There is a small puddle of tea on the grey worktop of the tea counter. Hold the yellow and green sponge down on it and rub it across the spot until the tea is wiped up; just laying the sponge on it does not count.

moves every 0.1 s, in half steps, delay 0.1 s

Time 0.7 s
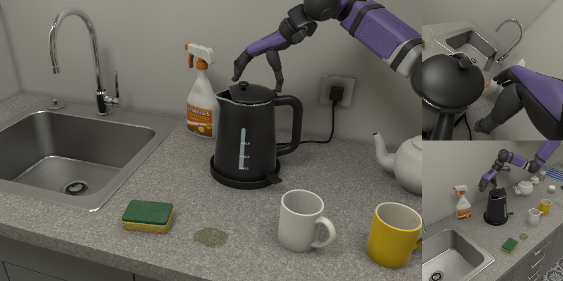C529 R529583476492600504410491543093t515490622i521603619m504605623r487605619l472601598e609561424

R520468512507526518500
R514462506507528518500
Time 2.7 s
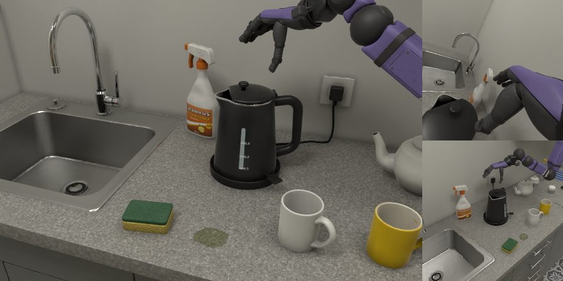C529 R526562465463591517447464577093t515490622i521603619m504605623r487605619l472602598e615571392

B500564500
B500567500
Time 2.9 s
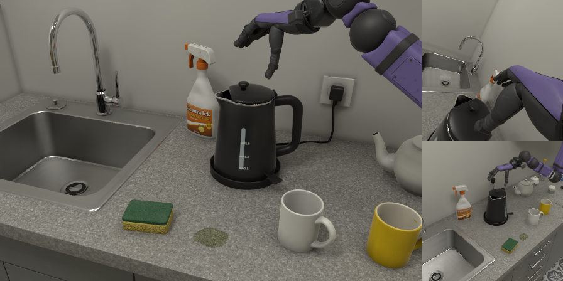C529 R522562454463591517447464577093t515490622i521603619m504605623r487605619l472602598e611571382

B500566500
B500561500
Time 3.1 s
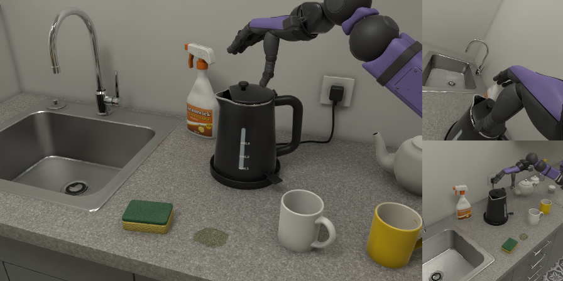C529 R518562440463591517447464577093t515490622i521603619m504605623r487605619l472602598e607571369

B500553500
B500543500
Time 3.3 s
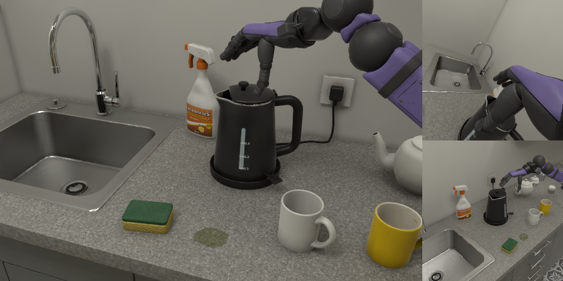C529 R514562429463591517447464577093t515490622i521603619m504605623r487605619l472602598e602571356

B500531501
B500517501
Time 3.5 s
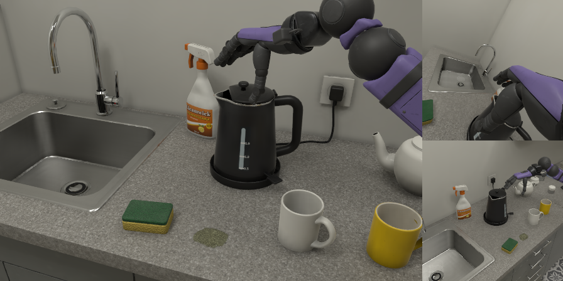C529 R511562420463591517447464577093t515490622i521603619m504605623r487605619l472602598e599571347

hold
hold
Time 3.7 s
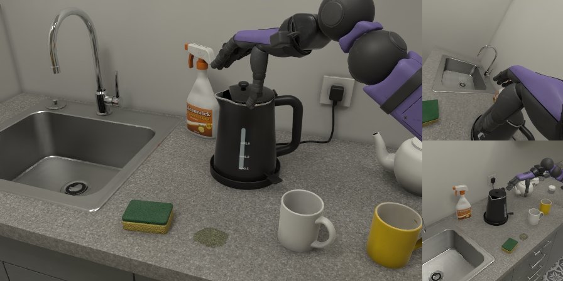C529 R510562418463591517447464577093t515490622i521603619m504605623r487605619l472602598e598571343

hold
hold
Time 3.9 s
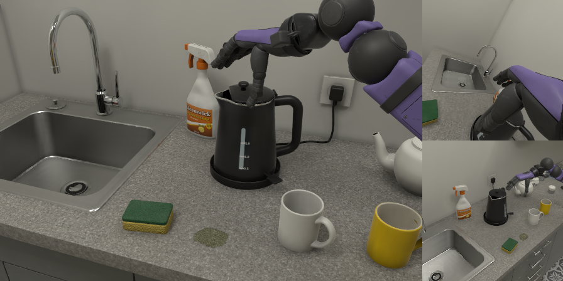C529 R510562418463591517447464577093t515490622i521603619m504605623r487605619l472602598e598571343

hold
R489516497497502503500t500504500i500496501m500496500r500496500l500497502
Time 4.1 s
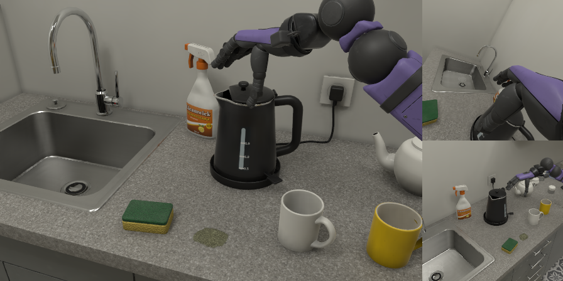C529 R510562418463591517447464577093t515490622i521603619m504605623r487605619l472602598e598571343

R476534493493506507500t500505500m500495500r500495500
R461556488491510511500i500497501m500495500r500495500l500497502
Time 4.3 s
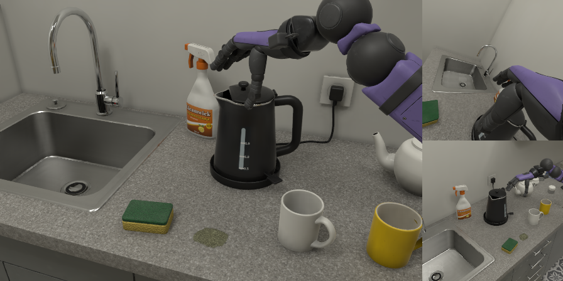C529 R509564418462591516448464578093t515492622i521601620m504603623r488603620l472600599e598571343

R451570487489512514500t500503500m500496500r500497500l500498501
R445580484487514515500t500502500
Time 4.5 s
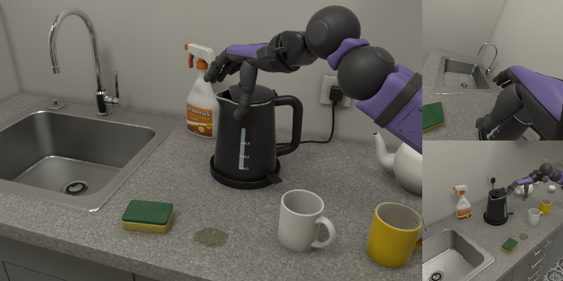C529 R504570417459590515453465581090t515495622i521600620m504600623r488600620l472598600e598571342

R444582482487516515500t500501500i500501500m500499500
R441582479487516515500t500507501i500498501m500498500
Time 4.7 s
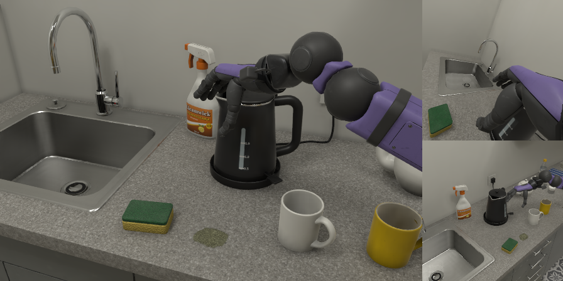C529 R499578415455588513459467585088t515496622i521600620m504598623r488599620l472597601e598571340

R441582479487516515500t500501500m500499500
R441582479486516514500t500506500i500497501m500498500
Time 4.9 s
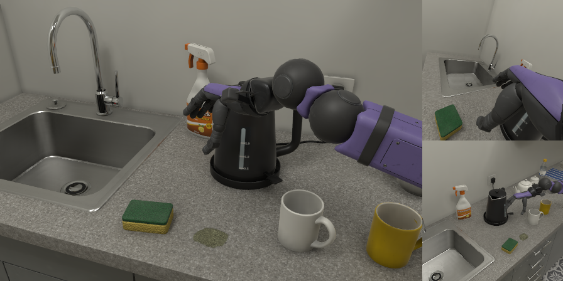C529 R492587413451586511465469588084t515499623i521599621m504597623r488599620l472597601e597571339

R441582477486518514500t500497499i500499500m500501500
R441580477487518513500
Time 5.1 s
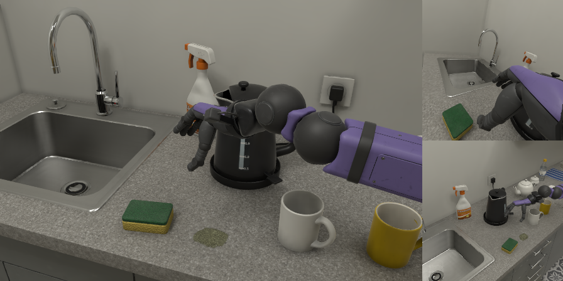C529 R486595410447584510472472592081t515501622i521597621m504597623r488599620l472597601e594570339

R444578477489516511500
R449570480489514511500
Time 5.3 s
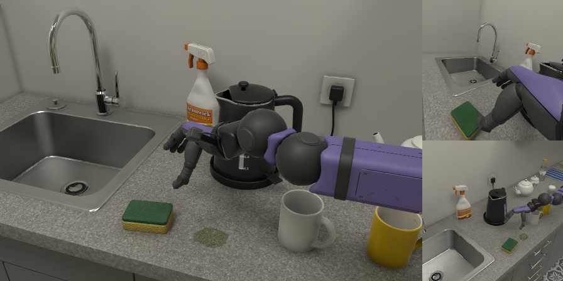C529 R480604408444582509479475595085t515498622i521597621m504598623r488599620l472597601e590569339

R458558482490512510500
R470542487493508507500
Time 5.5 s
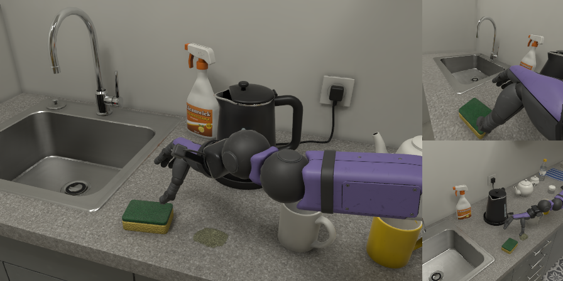C529 R475610406441580509485478596086t515497622i521597621m504598623r488599620l472597601e585568340

R480528491496506504500
R490516496
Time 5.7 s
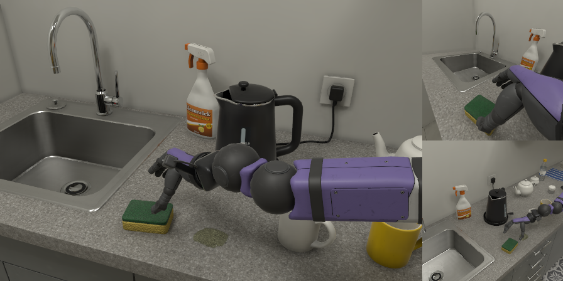C529 R472614405439579509488480597086t515497622i521597621m504598623r488599620l472597601e581566340

R494508497499502501500
hold
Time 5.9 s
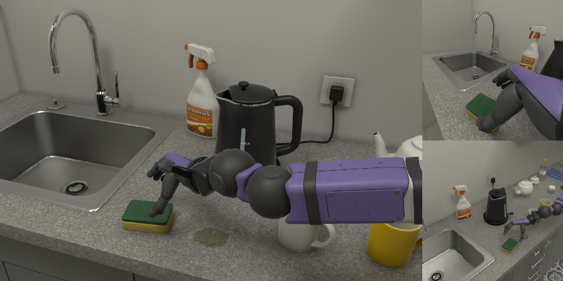C529 R471616404439579509489480597086t515497622i521597621m504598623r488599620l472597601e579565340

hold
hold
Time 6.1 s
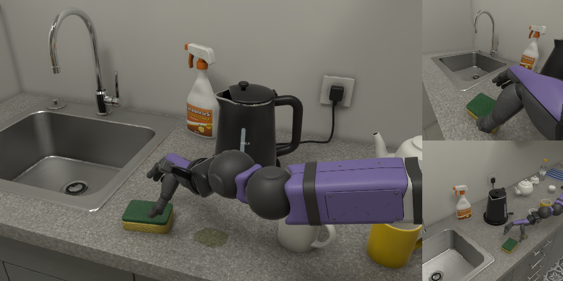C529 R471616404439579509490481598086t515497622i521597621m504598623r488599620l472597601e579565340

R492520500
R482542501t500504500i500497501m500497500r500497500l500499500
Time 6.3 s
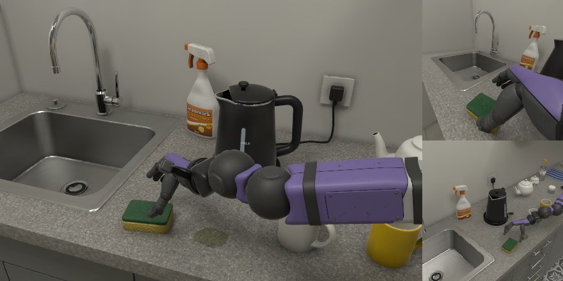C529 R471616404439579509490481598086t515497622i521597621m504598623r488599620l472597601e579565340

R476552501t500506501i500498501m500499500r500496500l500497501
R480552503t500503500i500497501m500497500r500498500l500501500
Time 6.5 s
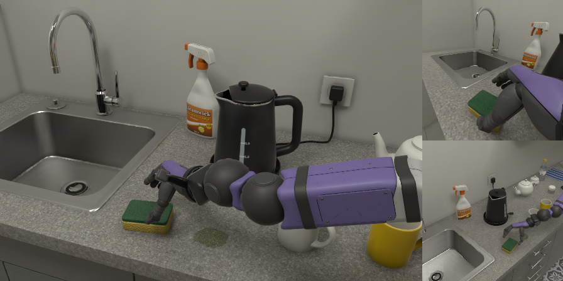C529 R469621404439579509490481598082t515499622i521596621m504597623r488597620l472596601e576564341

R486544503t500510500i500491501m500490500r500492500l500497502
R490532501t500510500i500488501m500488500r500489500l501496502
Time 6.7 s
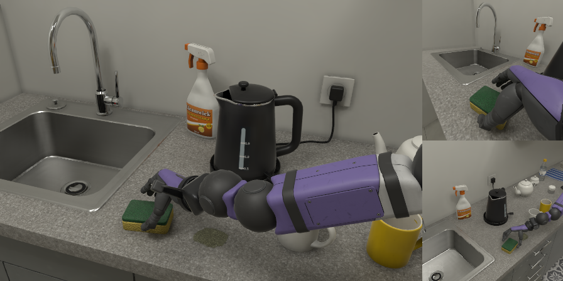C529 R467627405439579509490481598078t515502622i521594622m504595623r488595620l472596601e572561342

R496516501t500510500i500489501m500488500r500489500l501492503
Rt500507500i500493500m500489500r500490500l501490503
